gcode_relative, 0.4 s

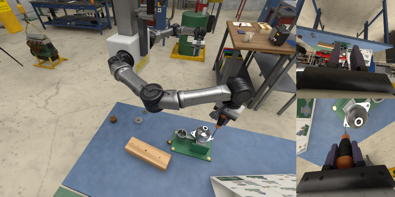R 664 -341 274, 0 0 -100, -92 40 0, 29. L 434 311 257, 9 -57 -82, 99 17 -1, 26. Base. Camera 526 -836 787, -31 65 -69, 91 41 -2

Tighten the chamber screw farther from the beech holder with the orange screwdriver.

T1 G91 G1 X-0.4 Y-0.3 Z10.0 A0.1 B0.0 C-1.6 S0.0
